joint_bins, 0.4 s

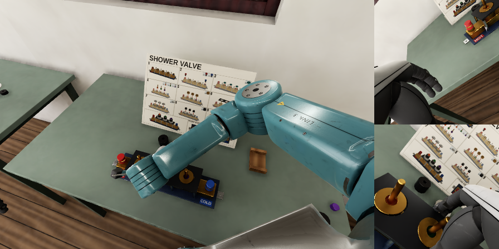R joints 72 9 -109 105 36 -102 141, 389 -35 76, 5 6 -100, 81 -59 1, 79, tips 15 -1 125, 24 94 128, 7 92 125. L joints 54 99 -82 125 71 -25 7, 341 390 154, 0 0 -100, -90 44 0, 56, tips 15 -11 124, 24 -82 126, 6 -83 125. Torso joints 409. Base. Head -19 50. Camera 111 -24 622, 61 -20 -77, -32 -95 0

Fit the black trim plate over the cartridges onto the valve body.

131 125 125 126 131 130 130 170 128 128 128 128 128 128 128 128 128 128 128 128 128 129 128 128 148 128 128 128 128 128 128 128 128 128 127 128 128 128 128 128
